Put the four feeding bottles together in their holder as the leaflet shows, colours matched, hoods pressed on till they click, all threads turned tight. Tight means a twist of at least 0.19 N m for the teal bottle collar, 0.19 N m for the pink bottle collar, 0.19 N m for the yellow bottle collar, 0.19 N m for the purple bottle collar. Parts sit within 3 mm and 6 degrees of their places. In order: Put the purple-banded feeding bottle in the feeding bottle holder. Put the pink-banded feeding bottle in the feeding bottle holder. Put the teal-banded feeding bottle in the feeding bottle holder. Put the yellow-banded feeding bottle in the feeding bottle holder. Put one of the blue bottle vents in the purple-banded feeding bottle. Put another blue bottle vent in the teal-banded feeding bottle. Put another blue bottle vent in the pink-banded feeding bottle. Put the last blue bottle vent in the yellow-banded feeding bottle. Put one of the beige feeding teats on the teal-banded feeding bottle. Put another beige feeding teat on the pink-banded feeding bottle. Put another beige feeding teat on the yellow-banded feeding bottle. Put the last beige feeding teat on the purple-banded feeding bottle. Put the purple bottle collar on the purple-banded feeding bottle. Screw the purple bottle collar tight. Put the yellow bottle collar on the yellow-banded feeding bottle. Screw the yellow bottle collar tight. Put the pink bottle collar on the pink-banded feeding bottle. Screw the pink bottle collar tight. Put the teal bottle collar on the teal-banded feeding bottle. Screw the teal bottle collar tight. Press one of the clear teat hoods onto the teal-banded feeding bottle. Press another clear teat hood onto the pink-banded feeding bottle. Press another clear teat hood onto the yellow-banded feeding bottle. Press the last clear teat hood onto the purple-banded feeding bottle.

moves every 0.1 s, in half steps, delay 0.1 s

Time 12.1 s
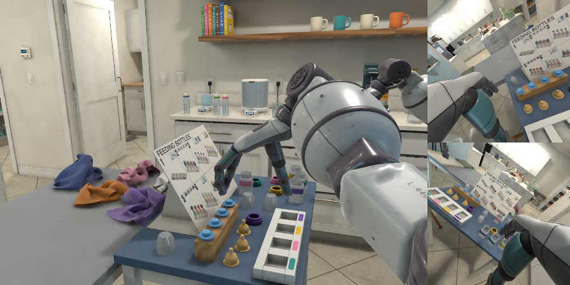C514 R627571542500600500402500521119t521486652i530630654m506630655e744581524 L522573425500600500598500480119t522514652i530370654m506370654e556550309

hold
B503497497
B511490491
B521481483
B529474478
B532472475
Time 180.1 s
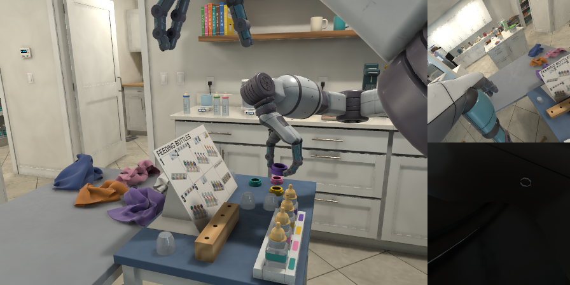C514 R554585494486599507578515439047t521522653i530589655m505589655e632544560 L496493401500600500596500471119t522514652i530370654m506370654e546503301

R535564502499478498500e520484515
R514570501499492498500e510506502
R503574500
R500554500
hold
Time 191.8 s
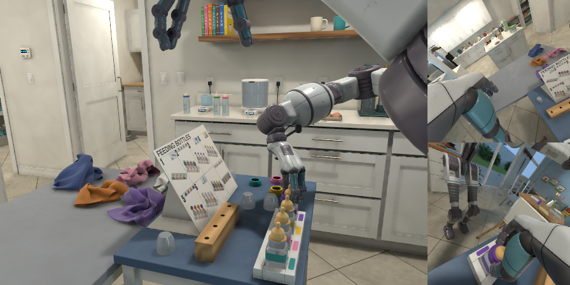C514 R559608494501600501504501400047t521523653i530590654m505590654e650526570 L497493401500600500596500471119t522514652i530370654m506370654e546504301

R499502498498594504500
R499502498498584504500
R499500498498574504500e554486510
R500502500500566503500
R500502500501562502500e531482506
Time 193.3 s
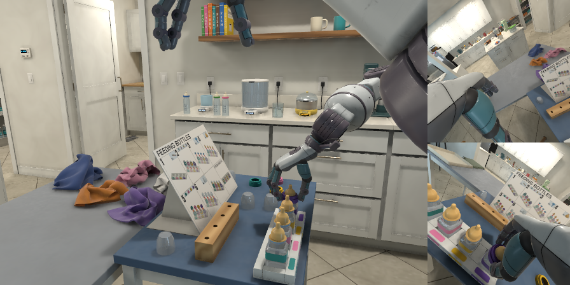C514 R558608494500600498406501534047t521523653i530590654m505590654e659529572 L497493401500600500596500471119t522514652i530370654m506370654e546503301

R498502501504602499500
R498502501504586499500
R500502503505562496500e424522469
R501500502505534496500
hold
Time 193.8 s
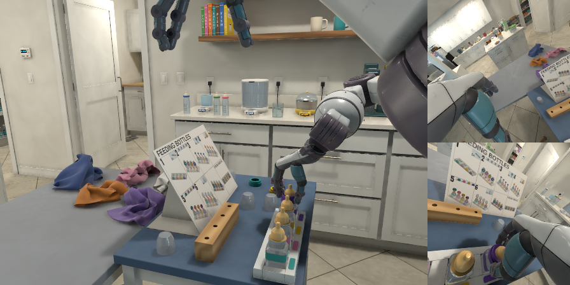C514 R558608494500600499445500583047t521523653i530590654m505590654e639535565 L496493401500600500596500471119t522514652i530370654m506370654e546504302

hold
Rt501521496i500487498m501494499
Rt500509499i500494499m501497500
Rt500499500i499500500m500500499
R500500500i499500500m500500499
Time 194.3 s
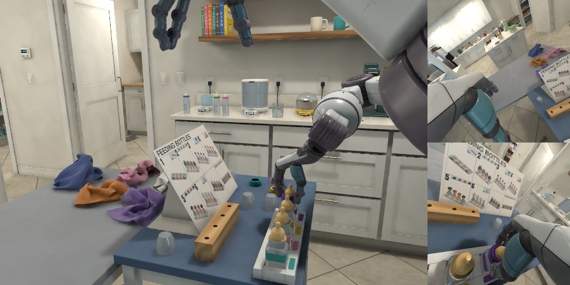C514 R558608494500600500445500584048t521522653i530591655m506591655e638535565 L497493401500600500596500471119t522514652i530370654m506370654e546504302

Ri500501500m499501500
R500500500500496500500t501500500i500501500m500501500
R502500499500476500500t500499500i500502500m500502500
R503498497500452500500t500495500i500506500m500506500
R504498499498424501500t500493500i500508500m500507500e586470533
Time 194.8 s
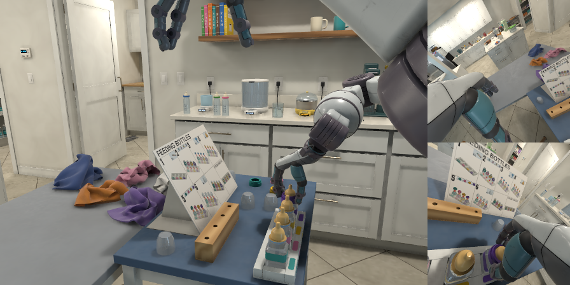C514 R558608494501600501433500574054t521519653i530594655m505594654e643534567 L496493401500600500596500471119t522514652i530370654m506370654e546504302

R504498499497404500500t500496500i500506500
R506498501497398500500t500499500m501503500
R504500499496398501500e600466524
R503498500495408504500
R501496502495418504500
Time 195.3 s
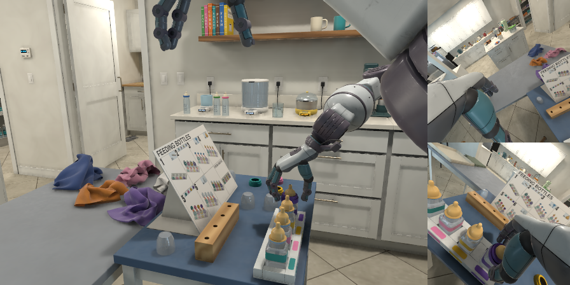C514 R559608494501600502400501500064t521516653i530600655m506600654e665526573 L497493401500600500596500471119t522514652i530370654m506370654e546503301

R503500500496426501500
R500498503497432500500
R500498503497438500500e501470502
R498498501496440501500
R498498501497440500500
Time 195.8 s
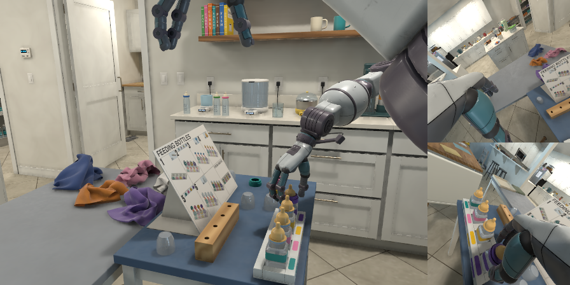C514 R559608494500600501417501444064t521516653i530600655m506600654e669520574 L497493401500600500596500471119t522514652i530370654m506370654e546503301

R500500500497440500500
R500500500497440500500
R501500502499440498500
R500500503499434498500
R498498501499424498500
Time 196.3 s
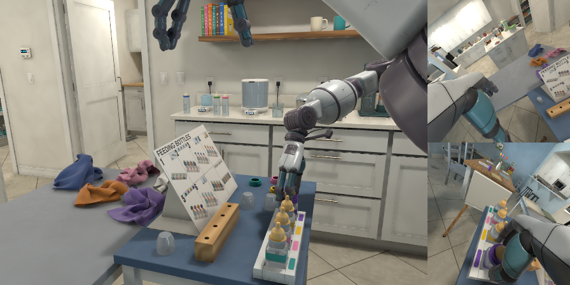C514 R560608494499600501457500410064t521516653i530600655m506600654e662521573 L497493401500600500596500471119t522514652i530370654m506370654e546503301

R498500501499416498500e426516483
R497500500499404498500
R498500501502396499500e398508470
R498500501502392499500
R496498501502390499500e391498458
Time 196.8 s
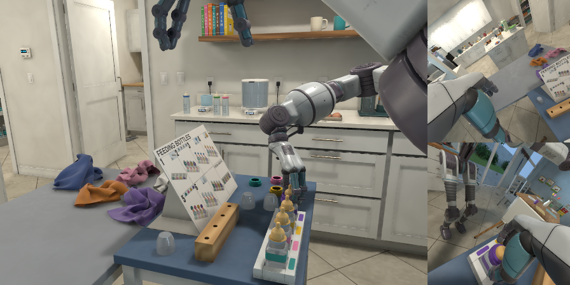C514 R560608495498600500538500408064t521516653i530600655m506600654e642525567 L496493401500600500596500471119t522514652i530370654m506370654e546504302

R497498500500390497500
R497498500503390497500e401490452
R497500500503390497500
R494498499504390499500e421484454
R496500498504392499500
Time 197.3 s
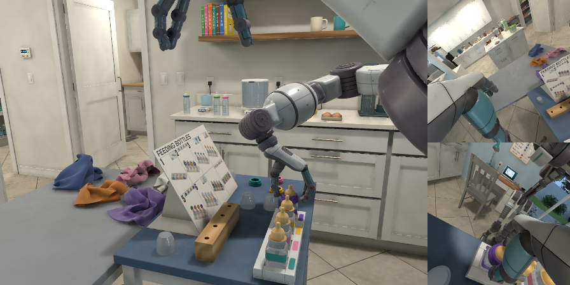C514 R559608495499600498597501478064t521516653i530600655m506600654e620523557 L496493401500600500596500471119t522514652i530370654m506370654e546503302

R496498498504394499500e445474465
R499500498503410497500e455456470
R499498498503430500500e468450477
R499498498503460500500
hold
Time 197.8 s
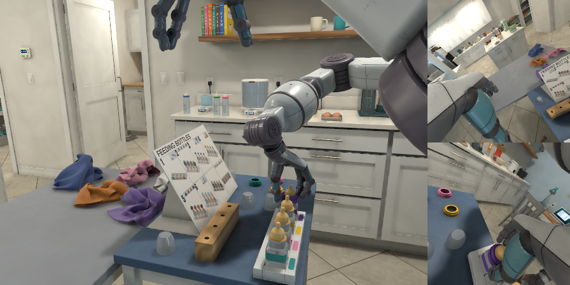C514 R558608495500600499589501545064t521516653i530600655m506600654e611515551 L497493401500600500596500471119t522514652i530370654m506370654e546503301

hold
hold
hold
Rt500505500i500496500m500497500
Rt500506500i500495500m500495500
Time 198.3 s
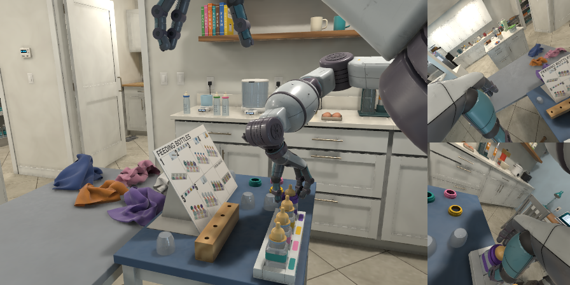C514 R558608495500600500589500545062t521517653i530599655m506599654e611515550 L496493401500600500596500471119t522514652i530370654m506370654e546503301

R500502500i500495500
R500502500t500504500i500495500m500496500
Rt500504500i500495500m500496500
Rt500499500i500495500m500496500
Ri500499500m500496500
R500500500500504500500t500501500i500499500m500501500
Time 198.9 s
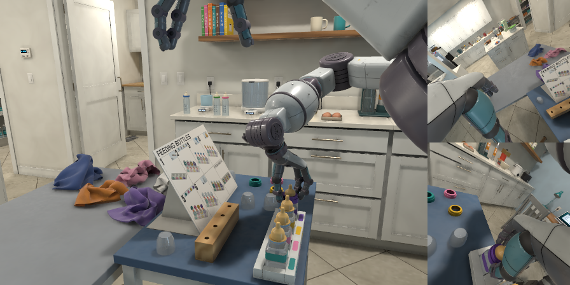C514 R558608495500600500589500545051t521520653i530591655m506591654e611515550 L497493401500600500596500471119t522514652i530370654m506370654e546503301

R501502502500522500500t501511499i500495499m500499500
R503502500500546500500t501519497i500489498m500497499
R504502502500574500500t502524495i500485497m500493498e521514516
R504502502500594500500
R504502502498604501500t502523496i499484497m500492499e548514533
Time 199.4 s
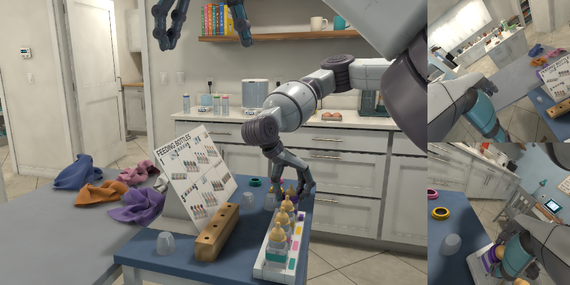C514 R559608495500600501600500509047t521524653i530591655m506592654e615518553 L496493401500600500596500471119t522514652i530370654m506370654e546504301

R506502501497606500500t502522496
R504502499497606500500e570512541
R504504499497606500500m500493498
R502504499498606501500e592506546
R502504499498606501500
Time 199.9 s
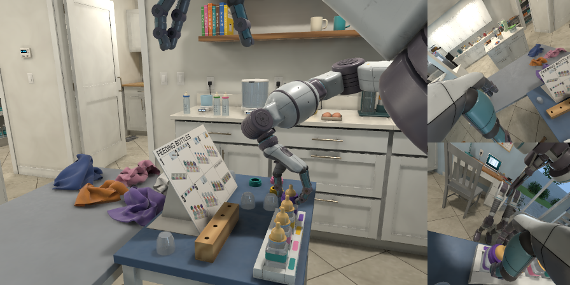C514 R559609495500600501567501426047t521523653i529590655m505590654e632521564 L497493401500600500596500471119t522514652i530370654m506370654e546503301

R502502499498606501500e600500540
R502502499497606503500e604496536
R502502499497602503500
R502502499498596504500e586486523
R499502498498584504500
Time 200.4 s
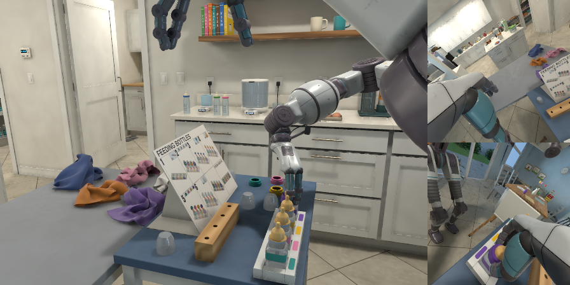C514 R559609494501600501475501403047t521523653i529590655m505591654e655519572 L497493401500600500596500471119t522514652i530370654m506370654e546503301

R499502498500570503500
R500502500500562503500
R500502500500560503500e532486505
R500502500501558502500e531496506
R500502500501558502500e529522504
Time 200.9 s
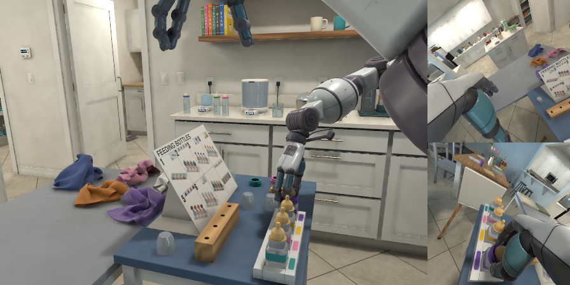C514 R559609494501600500430500428047t521523653i529590655m505590654e665516574 L497493401500600500596500471119t522514652i530370654m506370654e546503301

R500504500501558502500e528544503
R500502500501560502500e524552501
R498502501501562502500
R498502501503566500500
R498502501503572500500
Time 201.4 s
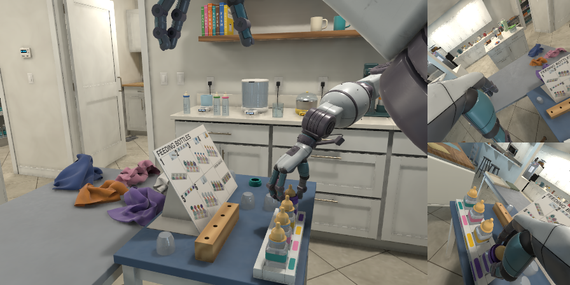C514 R559609494501600499404500473047t521523653i529590655m505590654e669526574 L497493401500600500596500471119t522514652i530370654m506370654e546503301

R498504501503582500500
R498502501503586500500
R498502501503578500500e426522483
R498502501504564499500
R498502501504550499500
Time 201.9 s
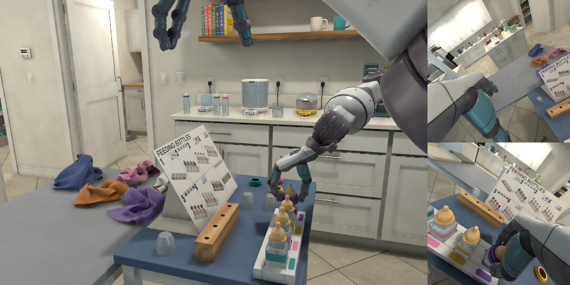C514 R558609494500600498408500539047t521523653i529590655m505590654e656532571 L497493401500600500596500471119t522514652i530370654m506370654e546503302

R498502501504542499500
R498502501504538499500
R498502501502538499500e452512482
R500502503502538499500e450500484
R500502503502538499500t506523496
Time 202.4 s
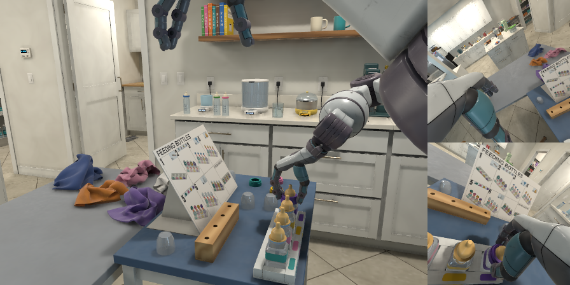C514 R558609494500600499428500569047t519523653i530590655m505591654e645535567 L497493401500600500596500471119t522514652i530370654m506370654e546503302

R500502503502538499500
R500502503502538499500
R501502502503540497500t509524496e455512480
R501500502500488500500
Rt512524496i498488497m501491498
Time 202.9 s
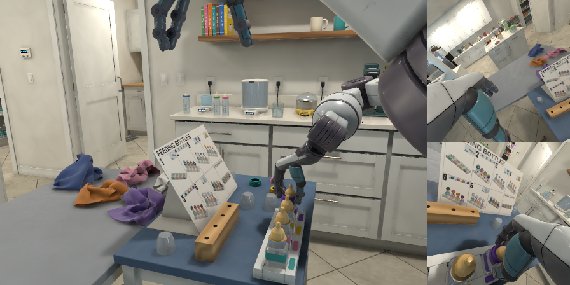C514 R557609494500600499452500588046t515524653i531588655m505592654e638537565 L496493401500600500596500471119t522514652i530370654m506370654e546503301

hold
hold
hold
hold
Re496492501
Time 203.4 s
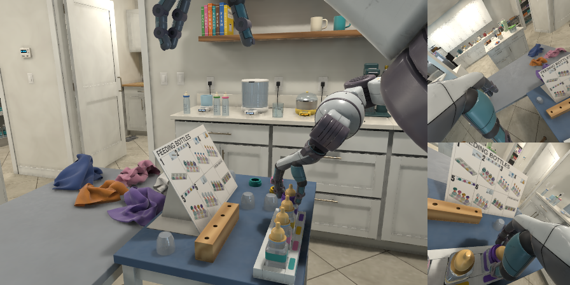C514 R558609494499600499440501580046t521523653i531589655m506591654e641536566 L496493401500600500596500471119t522514652i530370654m506370654e546503302

Re490476500
Re484464500
R500500500e483456498
Re483456498
Re486458499
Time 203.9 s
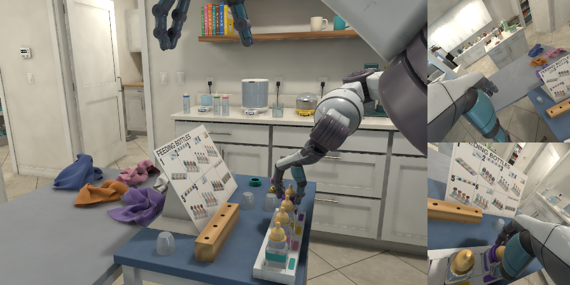C514 R558609494499600499440500580046t522523653i531589655m506591654e638527566 L496493401500600500596500471119t522514652i530370654m506370654e546503302

Re485458497
R500500500e481452495
Re483462495
hold
hold
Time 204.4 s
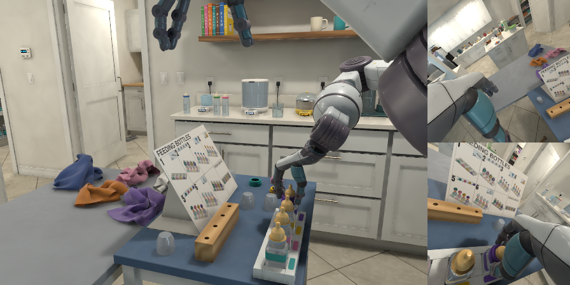C514 R558609494499600499440500580046t522523653i531589655m506591654e635518565 L497493401500600500596500471119t522514652i530370654m506370654e545504302

hold
R500502503500516500500
R501502504500532500500
R501502504500540500500
R500500500500494500500e503496500
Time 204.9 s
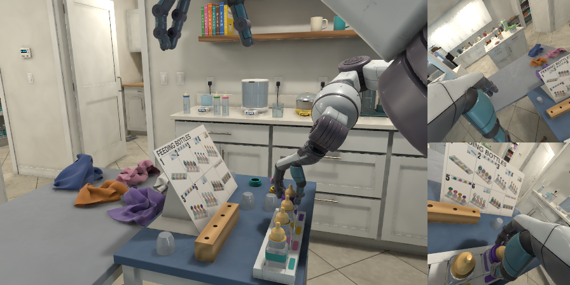C514 R558609494499600499450500587046t518524653i531588654m506592655e631520563 L497493401500600500596500471119t522514652i530370654m506370654e545504302

Rt512524495e516492507
hold
hold
hold
Rt506518497i498490498m500494498
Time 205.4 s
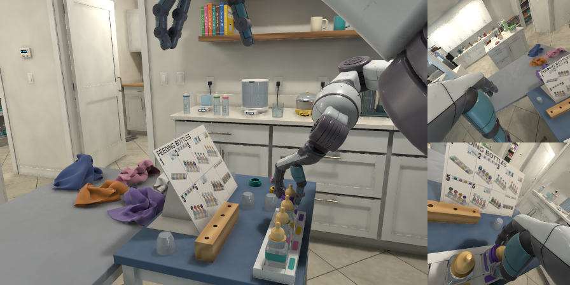C514 R558609494499600499445500583046t521524653i531589654m506591654e634519564 L497493401500600500596500471119t522514652i530370654m506370654e545504302

R498498501t502506499i499497499m500498499
Rt500499500i500501500m500501500
hold
Rt501500500i500501500m500501500
Rt501500500i500501500m500501500
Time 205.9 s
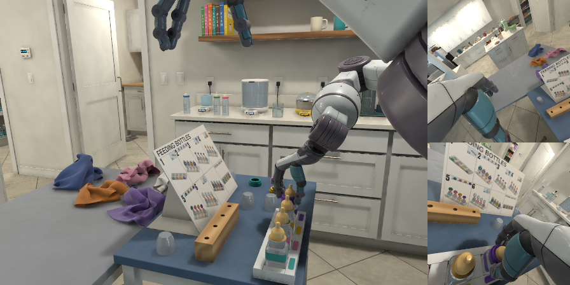C514 R558609494499600499445500584050t520521653i531590655m506593654e634519564 L497493401500600500596500471119t522514652i530370654m506370654e545504302

Rt501498500i500503500m500503500
R500494500t501495500i500508500m500506500
R500474500t501492500i499511500m500509500
R500454500t500491500i499512500m500511500
R499442506t500493500e516472507
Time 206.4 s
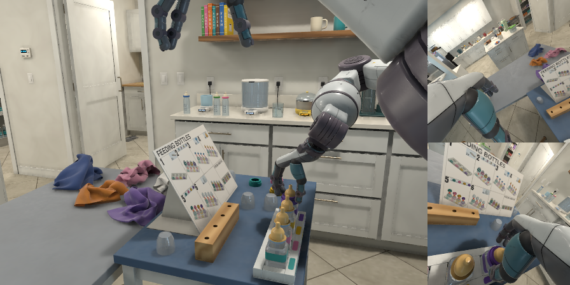C514 R557604494499600499446500584068t521514653i530602655m506602654e634517565 L496493401500600500596500471119t522514652i530370654m506370654e545504302

R501442514500496500500e525466508
R499446540500488500500i500502500
R500458567502478499500
R505478591500468500500
R511500599500460500500e640504536
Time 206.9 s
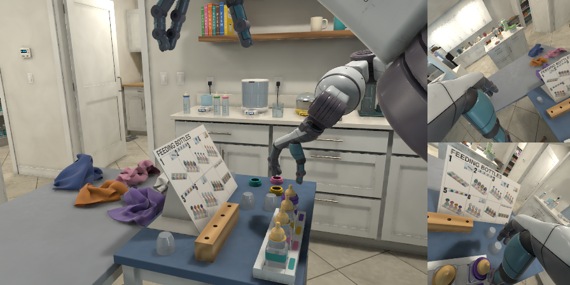C514 R557592506500600500434500575076t521509653i530606655m506606654e652512571 L496493401500600500596500471119t522514652i530370654m506370654e545504302

R517524603500456500500e645516529
R515540601500454500500e635518519
R514552597498454501500
R509554593498456501500
R506554590500458503500
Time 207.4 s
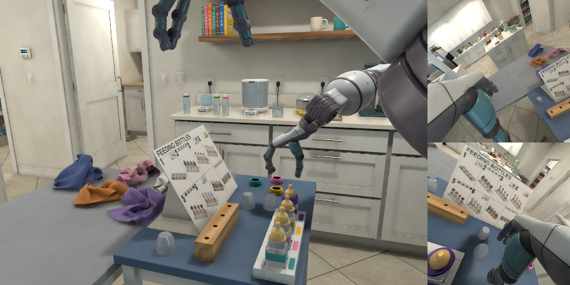C514 R561602531501600500410501545077t521509653i530606655m506606654e682516575 L497493401500600500596500471119t522514652i530370654m506370654e545504302

R503552586500460503500
R499548581500462503500
R498546574498466501500
R497550569500472500500
R497552562501478502500e496498501
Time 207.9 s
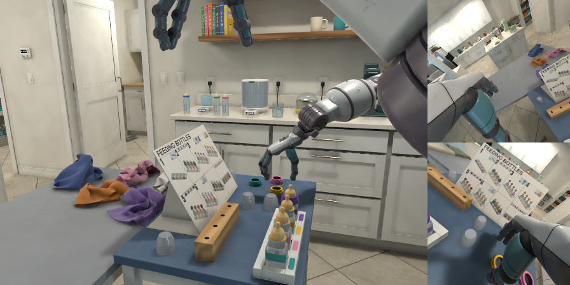C514 R561614550501600500401501515077t521509653i530606655m506606654e691519575 L497493401500600500596500471119t522514652i530370654m506370654e545504302

R497552544500486503500e487500500
R499542524
R501528507500498500500
hold
R500500500
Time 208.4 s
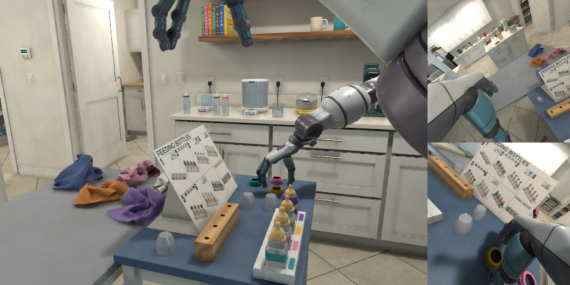C514 R560623557500600500400500508077t521509653i530606655m506606654e689520575 L497493401500600500596500471119t522514652i530370654m506370654e545504302

hold
hold
R497514500t500503500i500496500m500497500
R496528501t500505500i500495500m500495500
R497534500i500495500m500495500
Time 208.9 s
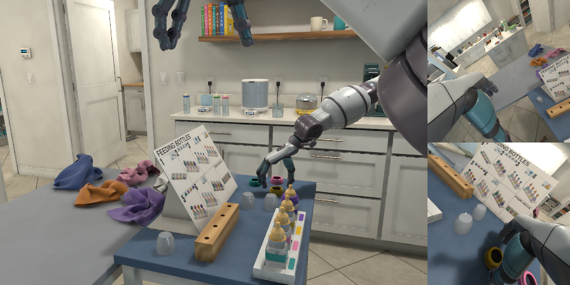C514 R560625557500600501400500508072t521512653i530603655m506604654e688520575 L497493401500600500596500471119t522514652i530370654m506370654e545504302

R497528500t500504500i500495500m500495500
R500516500t500504500i500495500m500495500
Ri500495500m500495500
Rt500504500i500495500m500495500
Rt500504500i500495500m500495500
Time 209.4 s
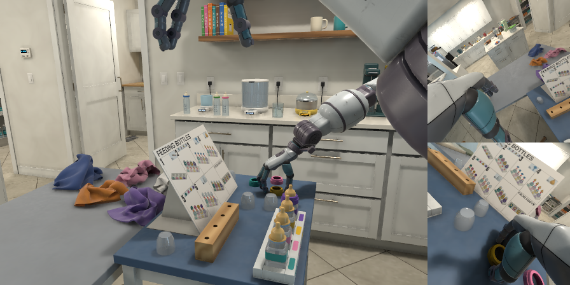C514 R560629557500600501400500508057t521518653i530595655m506595654e686521575 L497493401500600500596500471119t522514652i530370654m506370654e545504302

R500500500t500504500i500495500m500495500
Rt500504500i500495500m500495500
Rt500504500i500495500m500495500
Rt500499500i499500500m500495500
Rt500504499i500498499m500499499
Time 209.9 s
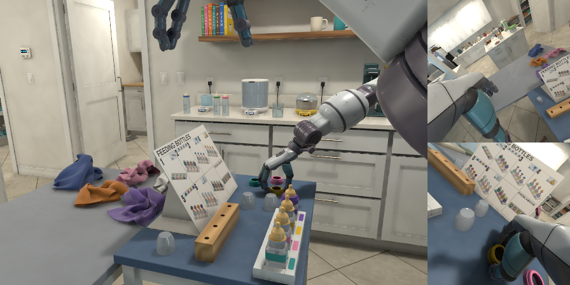C514 R560629556500600501400500508050t521519654i530591655m506589655e686521575 L497493401500600500596500471119t522514652i530370654m506370654e545504302

Rt501512498i500494499m500498499
Rt501519497i500490498m500497498
Rt501518497i500489498m500495499
Rt501518497i499487497m500493498
R499488496i499487498
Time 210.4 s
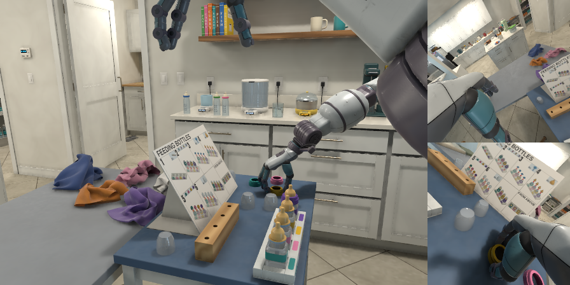C514 R560629557500600500400500508047t521523653i530590654m505590654e686521575 L497493401500600500596500471119t522514652i530370654m506370654e545504302

R498466488
R498444468i500488498
R496434441501496502500
R494432417504488502500
R490432405504480502500e490486500
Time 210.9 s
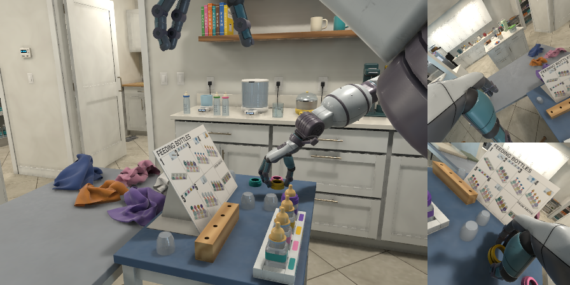C514 R559616546499600502400499505047t521522653i530589655m505590654e689520575 L497493401500600500596500471119t522514652i530370654m506370654e545504302

R490436400504474502500e486482501
R489438398504472505500e480480501
R491438397504470505500
R489434398504470505500
R490436400504472505500
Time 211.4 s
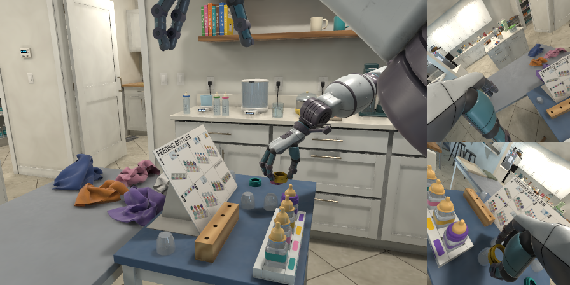C514 R556600521494600505402495480047t521522653i530589655m505590654e684515575 L497493401500600500596500471119t522514652i530370654m506370654e545504302

R489436398502472506500e456476497
R489444395502472506500
R488452391502470506500
R490470387501472504500
R492488385501476504500e423482491
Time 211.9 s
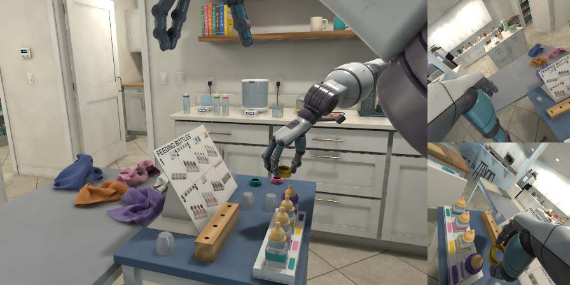C514 R553586490487599506411491455047t521522653i530589655m505590654e670510574 L497493401500600500596500471119t522514652i530370654m506370654e545504302

R494508391501482504500e416488486
R495520406500490503500
R498534434
R501548466
R501560489
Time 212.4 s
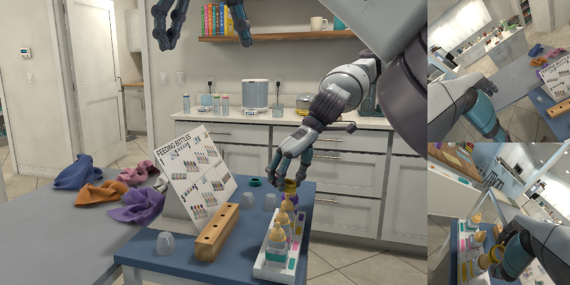C514 R552593473486599506414491449047t521522653i530589655m505590654e653511571 L496493401500600500596500471119t522514652i530370654m506370654e545504302

R502566499
R501552502
R500528500
Re497496500
hold
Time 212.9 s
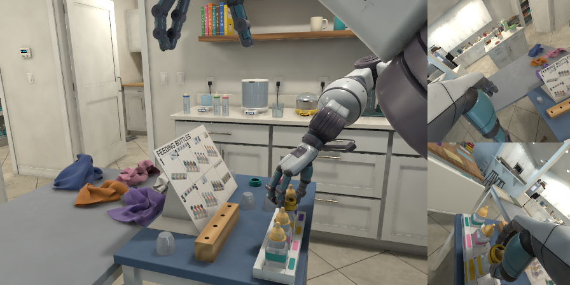C514 R552603473485599505414490449047t521522653i530589655m505590654e651517571 L496493401500600500596500471119t522514652i530370654m506370654e545504302

hold
R503498500501498502500
R506500501501496502500
R504510499
R502520499
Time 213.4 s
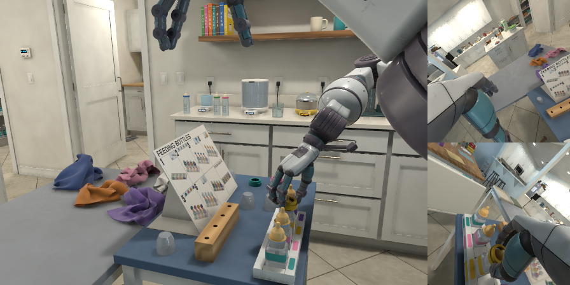C514 R553603473484599506415490448047t521522653i530589655m505590654e652517571 L497493401500600500596500471119t522514652i530370654m506370654e545504302

R497518500
R494510502500500497500
R493504504498500491500
R493502504495500484500
R493502504492500481500
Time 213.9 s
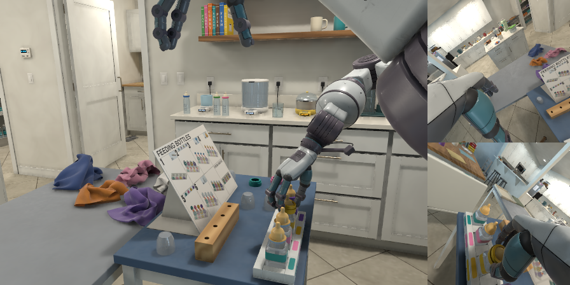C514 R552606473492600503415495448047t521522653i530589655m505590654e649516570 L497493401500600500596500471119t522514652i530370654m506370654e545504302

R494500502492500481500
R497504500494500487500
R500506500
hold
hold
